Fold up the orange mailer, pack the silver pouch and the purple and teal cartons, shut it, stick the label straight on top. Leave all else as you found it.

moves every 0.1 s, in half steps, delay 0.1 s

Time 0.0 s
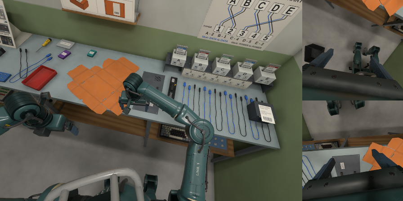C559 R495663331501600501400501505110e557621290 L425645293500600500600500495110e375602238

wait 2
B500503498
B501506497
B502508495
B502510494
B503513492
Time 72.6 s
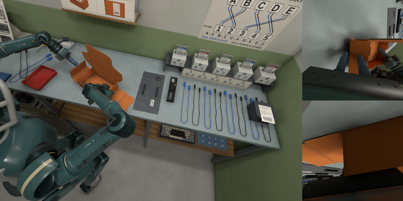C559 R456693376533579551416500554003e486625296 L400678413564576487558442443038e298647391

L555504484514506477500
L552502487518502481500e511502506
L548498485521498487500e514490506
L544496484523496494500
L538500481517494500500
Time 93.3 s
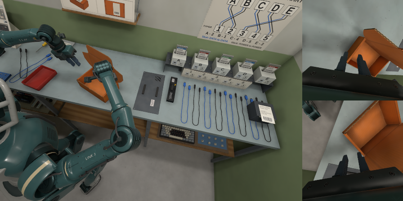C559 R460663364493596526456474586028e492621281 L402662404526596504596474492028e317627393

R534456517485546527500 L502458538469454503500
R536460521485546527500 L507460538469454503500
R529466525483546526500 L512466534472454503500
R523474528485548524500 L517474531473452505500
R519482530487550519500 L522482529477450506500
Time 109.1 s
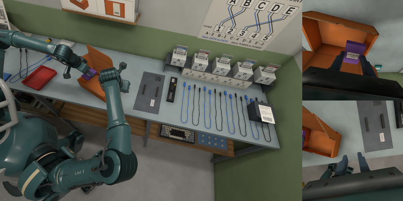C559 R476654353505593537599500486030e489608259 L422668393518594529416500554048e339611387

L504556510
L504570507
L500570503e509520511
L500562500e507516510
L500552500499500499500e507518510
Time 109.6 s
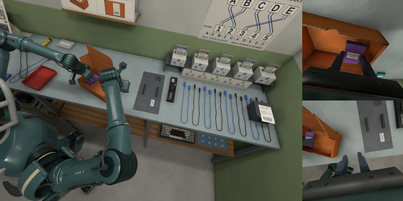C559 R476653353505593537599500486030e489608259 L423686394518594529416500554048e342617390

L499542499
L500532500
L500516500
hold
hold
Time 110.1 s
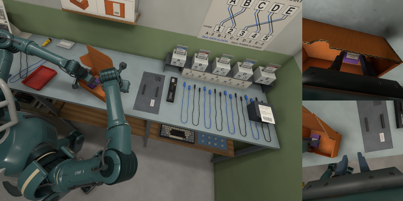C559 R476654353505593537599500486030e489608259 L423693394519594529416500554048e343620392

L500500500500500500510
L500500500500500500509
hold
hold
L500488500
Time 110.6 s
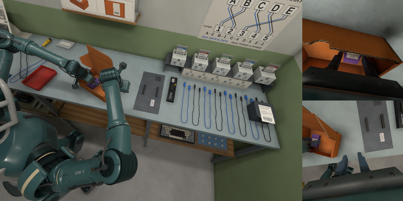C559 R476654353505593537599500486030e489608259 L423693394519594529416500554057e343620392

L500466500
L500448500
L499440499
L496434493
L491428486
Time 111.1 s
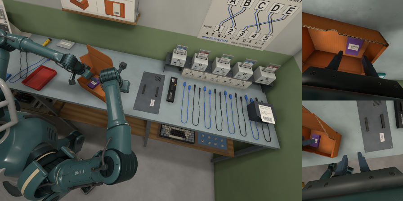C559 R476654353505593537599500486030e489608259 L422679393519594529416500554057e340615389

L490444487
L494474494
L500496500
hold
hold
